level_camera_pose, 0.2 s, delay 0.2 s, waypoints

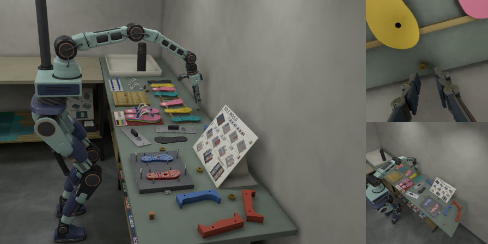R 151 760 2002, 27 96 7, -27 1 96, 27. Base. Camera 1559, 3 41 91, 100 -8 0
R538690750527596507473501596027 B500500500

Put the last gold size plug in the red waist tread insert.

R539691750527596506477501597027
